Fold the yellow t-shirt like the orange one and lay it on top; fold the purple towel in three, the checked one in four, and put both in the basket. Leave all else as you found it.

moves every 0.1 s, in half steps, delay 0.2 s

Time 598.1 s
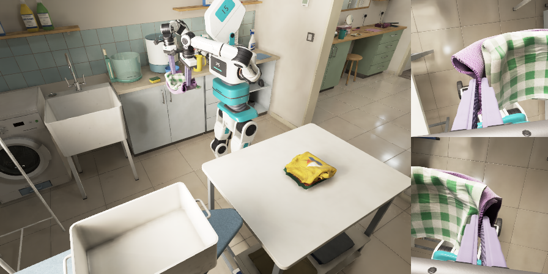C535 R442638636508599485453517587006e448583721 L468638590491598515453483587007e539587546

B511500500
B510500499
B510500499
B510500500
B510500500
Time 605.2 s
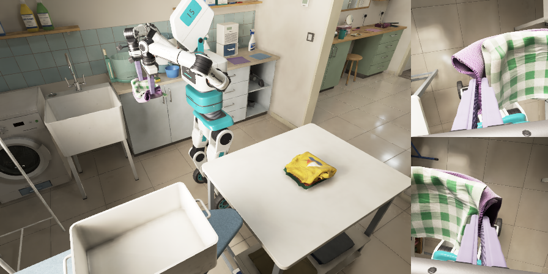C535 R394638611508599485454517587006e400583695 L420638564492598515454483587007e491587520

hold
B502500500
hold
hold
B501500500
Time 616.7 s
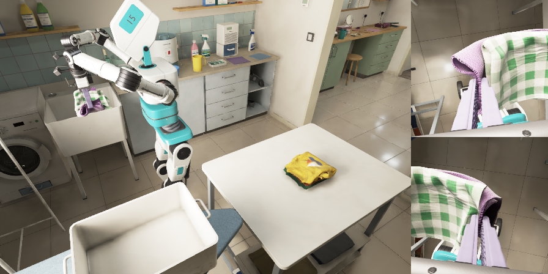C535 R323638574508599485454517587006e329583658 L348638527492598515454483587007e418587482

B510500500
B511500500
B510500500
B510500500
B509500500
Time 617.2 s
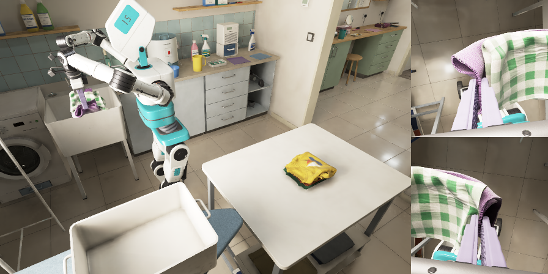C535 R317638571508599485454517587006e324583655 L342638524492598515454483587007e413587480

B509500500
B507500500
B506500500
B505500500
B505500500
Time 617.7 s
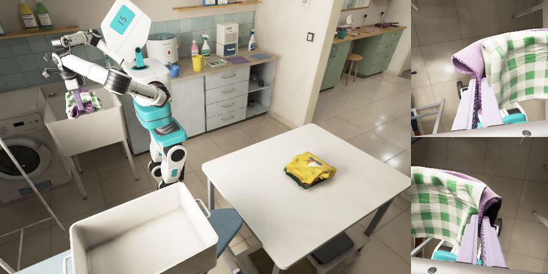C535 R313638569508599485454517587006e319583653 L338639522492598515454483587007e409587478

B504500500
hold
hold
B503500500
B507500500
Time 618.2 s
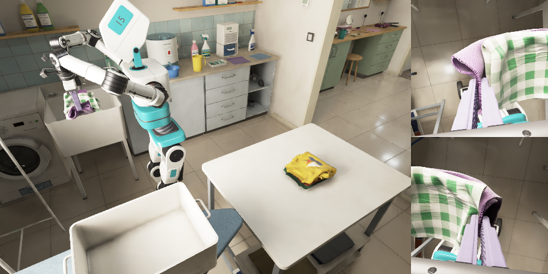C535 R311638568508599485454517587006e317583652 L336639521492598515454483587007e407587476

B511500500
B514500500
B515500499
B513500499
B511500500
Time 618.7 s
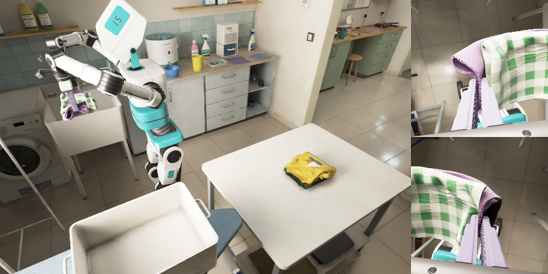C535 R307638566508599485454517587006e314583650 L332638519492598515454483587007e403587475

B507500500
hold
hold
hold
hold
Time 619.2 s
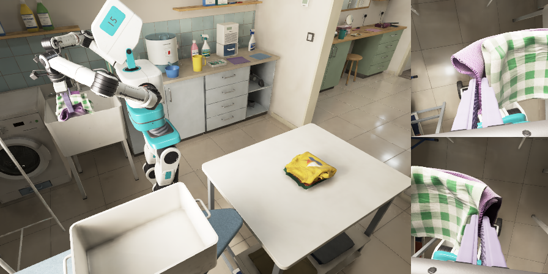C535 R303639564508599485455517587006e309583648 L328639517492598515455483587007e399587472

hold
hold
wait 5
B501500500
B501500501
B502500503
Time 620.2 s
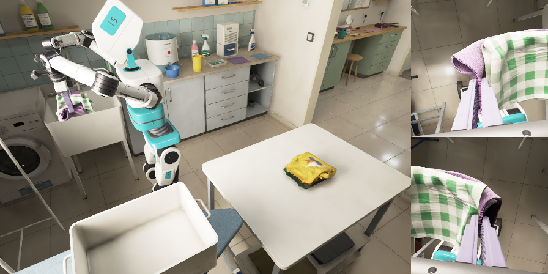C535 R303638564508599485455517587006e310583648 L328638517492598515455483587007e399587472

B503500506
B505500509
B506500511
B506500513
B507500515
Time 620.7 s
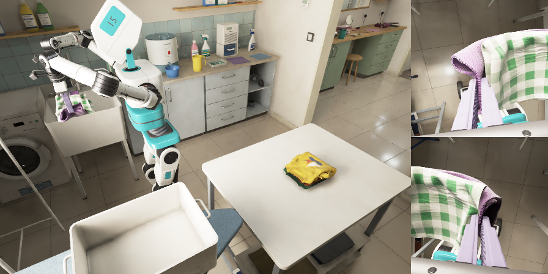C535 R303638562508599485453517587006e307583646 L328638516491598515453483587007e399587472

B508500516
B508500516
B508500516
B509500517
B508500516
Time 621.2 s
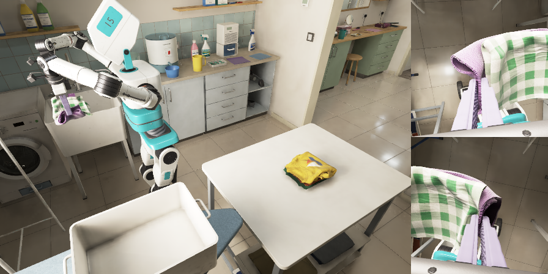C535 R301638554509599486448517584006e301583638 L329638509491598515448483584007e403587469

B507500515
B507501513
B506501512
B505500509
B503499507
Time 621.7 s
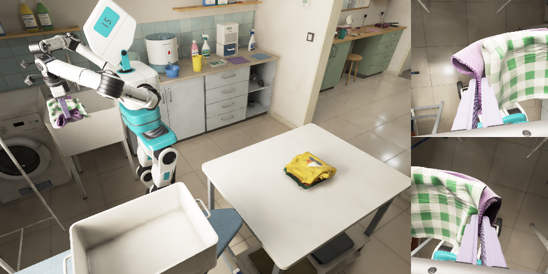C535 R299638546510599486444517581006e295583629 L330638502490598514444483581007e406587467

B502500504
hold
B501500502
B502500504
B503500506
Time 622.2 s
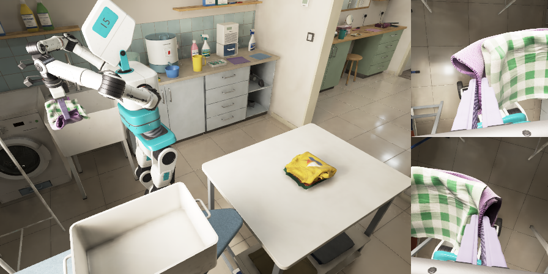C535 R299638542510599486442517580006e292583626 L331638500489598514442483580007e407587466

B505500509
B506500511
B507500513
B507500515
L500500500500498500500 B508500516
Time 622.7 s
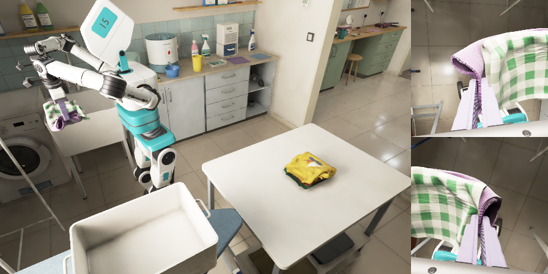C535 R298638539511599486440517578006e290583622 L331638497489598514440483578007e409587465

B508500516
B508500517
B508500517
B508500516
B508500514
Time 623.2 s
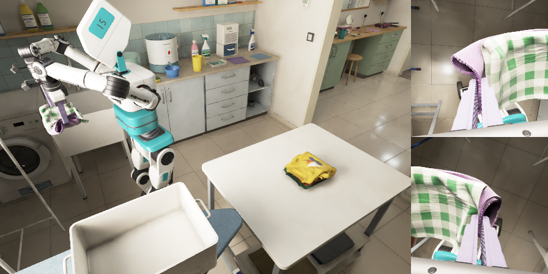C535 R298638530512599487435517574006e284583613 L333639490488598513435483574007e413587464

B507500513
B506500511
B504500509
B503500507
B502500504
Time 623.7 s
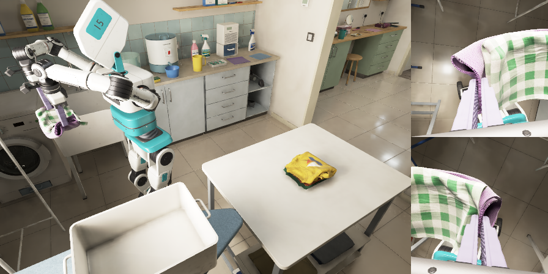C535 R298638522512599488432517571006e280583604 L335639484487598512431482570007e416587462

hold
B501500502
B502500504
B503500507
B505500509
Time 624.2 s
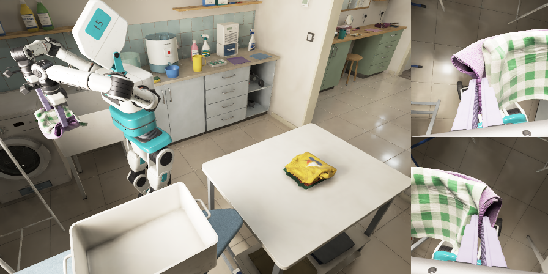C535 R298638520512599488430517570006e278583602 L336639483487598512430483569007e417587462

B506500512
B507501513
B507501515
B508500516
B509500516
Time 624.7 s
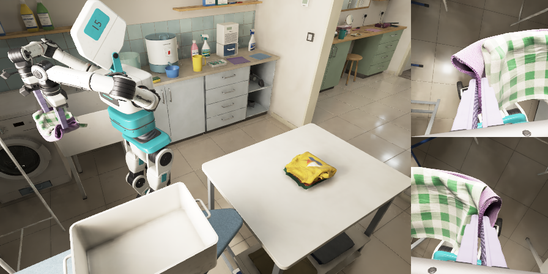C535 R298638515513599488428517567006e276583596 L337639479487598511428483567007e419587461

B509500516
B508500516
B507500516
B507500515
B507500513
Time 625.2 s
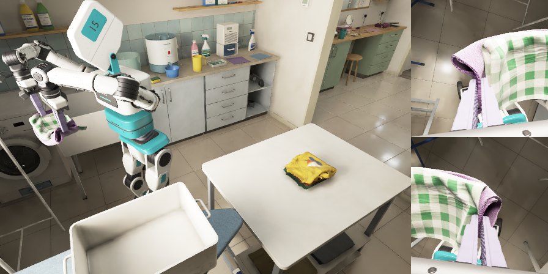C535 R299638506513599489424517563006e272583585 L340639472486598511424483562007e423587459

B506500511
B504500509
B503500507
hold
B501500501
